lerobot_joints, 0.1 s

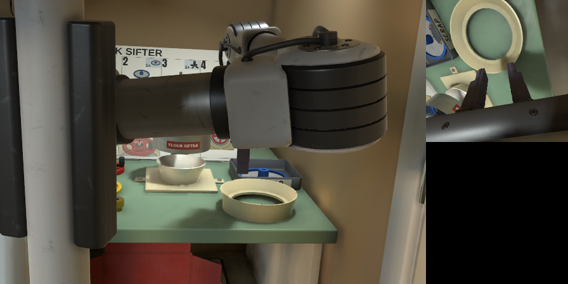R joints 98 98 -82 124 -86 74 -73, 637 -222 968, 33 3 -94, -93 -18 -33, 30. Torso joints 620. Base. Camera -232 -350 1221, 95 20 -25, 22 -97 6
{"j1.pos": 98.0, "j2.pos": 98.2, "j3.pos": -81.8, "j4.pos": 123.5, "j5.pos": -86.0, "j6.pos": 74.2, "j7.pos": -73.4, "grip.pos": 27, "t1.pos": 620.2, "forward.pos": 0.0, "left.pos": 0.0, "turn_left.pos": 0.0}

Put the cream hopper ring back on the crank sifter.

{"j1.pos": 105.0, "j2.pos": 94.1, "j3.pos": -85.1, "j4.pos": 126.7, "j5.pos": -90.9, "j6.pos": 70.1, "j7.pos": -73.8, "grip.pos": 27, "t1.pos": 620.2, "forward.pos": -0.2, "left.pos": -0.1, "turn_left.pos": 0.0}
